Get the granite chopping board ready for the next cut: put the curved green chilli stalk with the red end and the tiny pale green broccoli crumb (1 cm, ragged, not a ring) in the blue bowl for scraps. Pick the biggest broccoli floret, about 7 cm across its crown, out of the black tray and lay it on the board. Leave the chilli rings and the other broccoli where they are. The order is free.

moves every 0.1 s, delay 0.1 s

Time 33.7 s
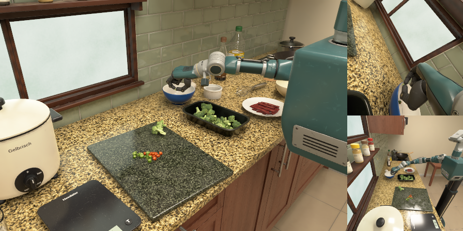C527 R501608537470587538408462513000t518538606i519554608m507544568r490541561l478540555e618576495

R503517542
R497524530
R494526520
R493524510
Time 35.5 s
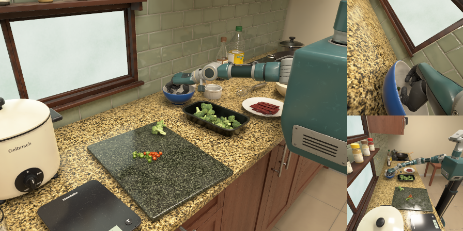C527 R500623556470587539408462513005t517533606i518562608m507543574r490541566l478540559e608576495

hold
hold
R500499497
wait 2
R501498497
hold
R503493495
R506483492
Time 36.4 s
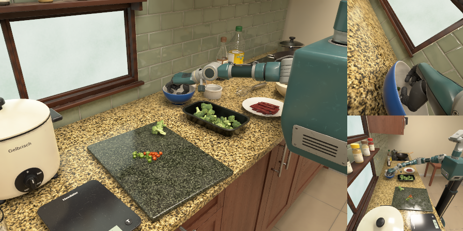C527 R500622556470587539408462513005t517532606i518562608m507544574r490541566l479539559e608576495

R512471485t500494502i499506500
R518464477501500499500t499489501i499511500
R523467468503502495500t497486501i498515500
R525476461506505490500t498487502i498513503
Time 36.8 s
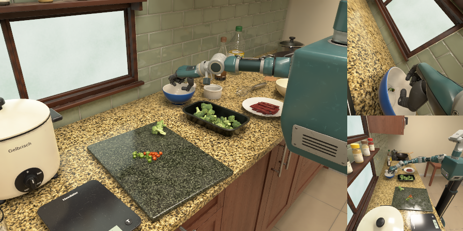C527 R506611549470587540408463512018t517524607i517570608m507544574r490541566l479539559e616573496

R526485457508508487500t499491502
R527491455509509486500
R527495455510509486500
R527497456510509486500e506499499
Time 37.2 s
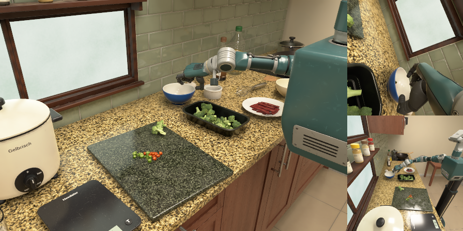C527 R517605533490585552405477519034t515513609i515580611m507544574r490541566l479539559e627572495

R525500459509509487500e501500500
R522504463508508488500
R518508469506505491500
R515512475503503494500
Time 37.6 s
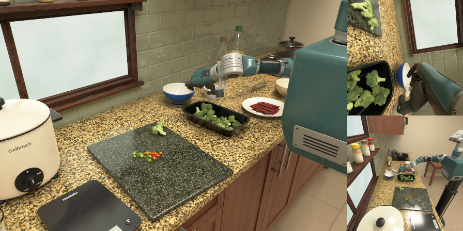C527 R528605518510578562405489528034t515513609i515580611m507544574r490541566l479539559e628572495

R510511484501502496500
R505506491
hold
hold
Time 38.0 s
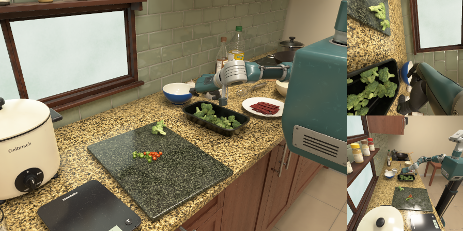C527 R531609513514576563405493530034t515513609i515580611m507544574r490541566l479539559e628575494

R499500499
Rt500500501i500501502
Rt501496507i499506508
R500499498t501488513i499515513
Rt500480512i500520510
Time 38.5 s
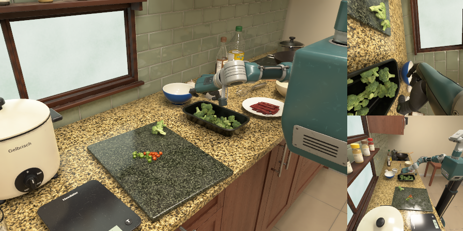C527 R531609513514576563405493530036t516512612i515583614m507544574r490541566l479539559e628575494

Rt498481506i501515504
Rt501487501i501508500
Rt500494499
hold
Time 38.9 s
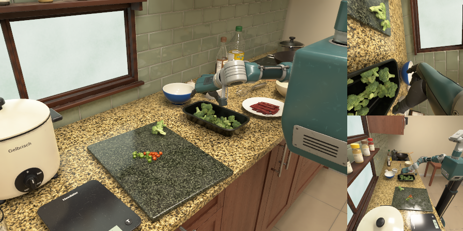C527 R531609513514576563405493530070t515489623i515605624m507544574r490541566l479539559e628575494

hold
R501501501t499507501i500495501
R501503503499500500500t499512502i500490502
R501505504498500501500t500514501i500488501
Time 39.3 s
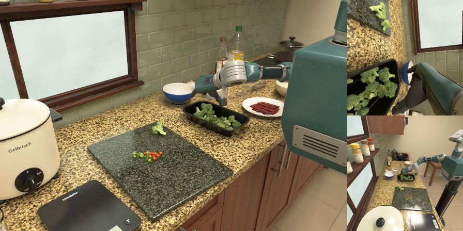C527 R531609513514577563405493530066t515492624i515602625m507544574r490541566l479539559e628575494

R501505504498500501500t500512500i500487500
R502504504498500501500t500510500i500489500
R502503504t500503500i500497500
R501504503498500501500t500509500i500492500m500500498r500500498l500500499
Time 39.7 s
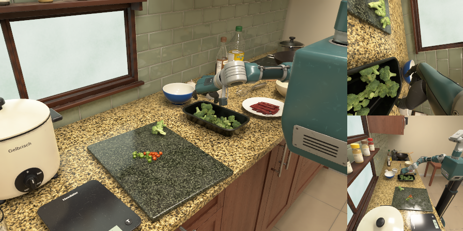C527 R532611515513579560405493530043t515507625i515586625m507544574r490541566l479539559e630574493

R501505503t500500499i500499500m500499500r500499500l500500501
R501505504498500500500t500504500i500495500m500499499l501500500
R501504504498500500500t500499500i500501500m500500501r500500501l500500501
R501504504498500501500i500501500
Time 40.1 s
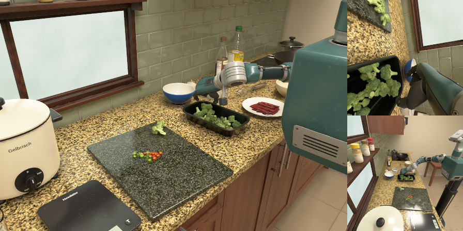C527 R532613517513580558405493531037t515510624i515582625m507543573r490540566l479539559e631574493

R502505503498500501500
R501509501
R500513500
R500514498
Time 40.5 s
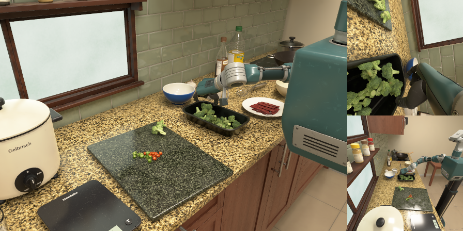C527 R533617519512582556405493531039t515510624i515584625m507544574r490540566l478539560e632574493

R501513498
R500510498
R500507499
R500503499
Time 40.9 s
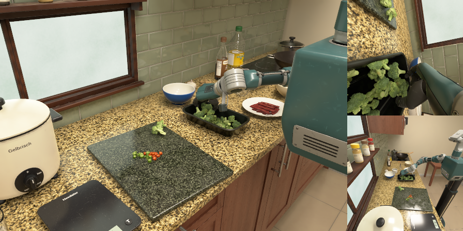C527 R533622519512582556405493531039t515510624i515584625m507544574r490540566l478539560e632576492

R500501498
hold
Rt500504500i500495500
hold
Rt500504500i500495500
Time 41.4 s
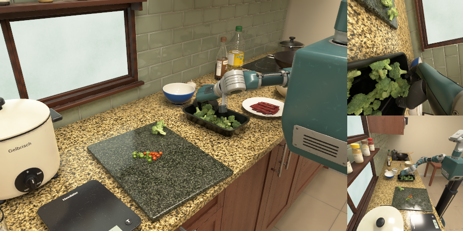C527 R533622519512582556405493531038t515511624i515583625m507544574r490540566l478539560e632577492

Rt500504500i500495500
Ri500495500
Rt500504500i500495500
Rt500499500i500494500
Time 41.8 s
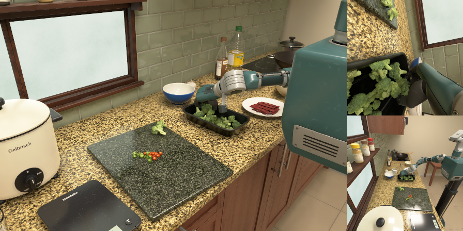C527 R533622519512582556405493531029t515515624i515576626m507544574r490540566l478539560e632577492

Ri500494500
Rt500498500i500494500
Rt500505499i500496499
Rt501511499i501493498m500500498r500500498l500500498
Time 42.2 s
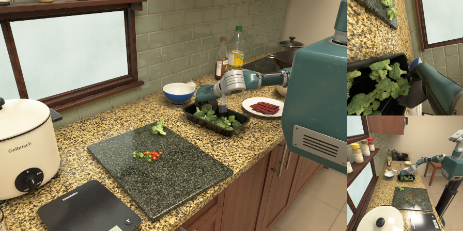C527 R533622519512582556405493531027t515515625i515570626m507544574r490540566l478539560e632577492

Rt501515498i502489497m500500497r500500497l501500497
Rt501512498m500500497r500500497
R500500499t500510499i501490498m500500497r500500497l501501497
Rm500500497r500500497
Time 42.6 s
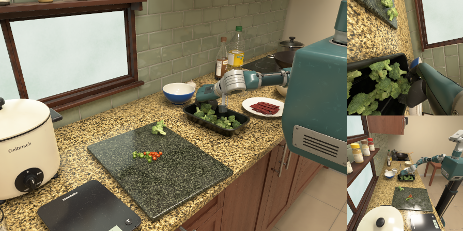C527 R533622519512582556405493531020t515520624i516568625m507544571r490540563l479539557e632577492

Ri501489498m500500497r500500497l500500498
Rt501510498m500500497r500500497l500500498
hold
Rt501512498i501488497m500500497r500501497l500501498
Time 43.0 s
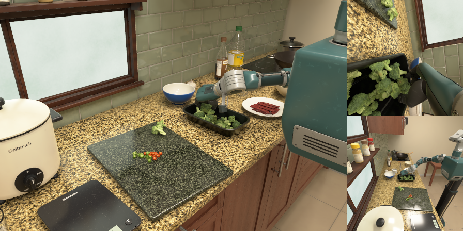C527 R533622519512582556405493531020t515520624i515567625m507544567r491540559l479540554e632577492

Rm500500497l500501498
R500496499t502513498i502487497m500500497
R500490499m500501498r499501499l500501499
R500483499
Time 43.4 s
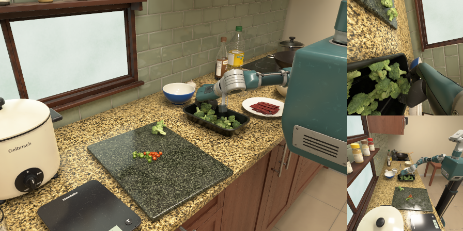C527 R533622519512582556405493531020t515521624i515567625m507544564r491541557l478541552e632577492

R500477498
R500473499t500513498r500502499e501487505
R500471499
R499478499
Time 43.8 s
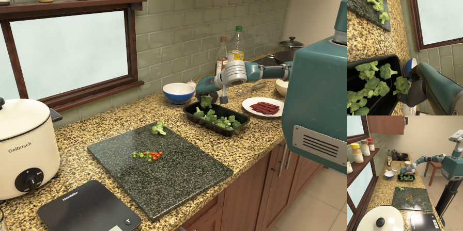C527 R533612519512582557405493531020t515521624i516567625m507545563r490543556l478542551e632574493

hold
R500498498
hold
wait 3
R499500500
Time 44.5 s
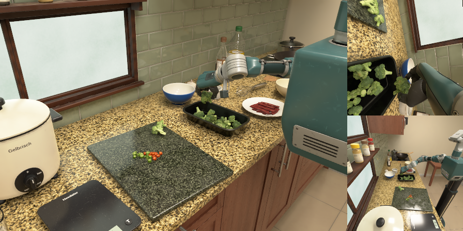C527 R533609519512582556405493531020t515521624i516567625m507545563r490543556l478542551e632571494

Rt502513498
R500499499
hold
Ri501488497
